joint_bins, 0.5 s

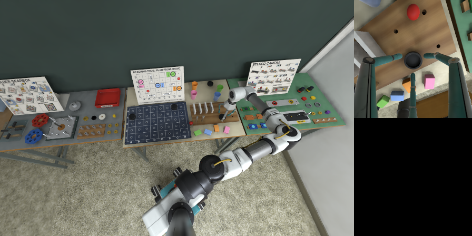R joints 83 109 -95 89 -86 76 -21, 273 -671 45, 0 1 -100, -100 0 0, 71, tips 0 -42 199, 37 21 199, -36 21 199. Torso joints 345. Base. Head -36 62. Camera 61 -51 1031, 38 -27 -89, -59 -81 -1

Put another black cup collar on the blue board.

135 127 119 127 126 126 128 104 128 128 128 128 128 128 128 128 128 129 128 128 128 128 128
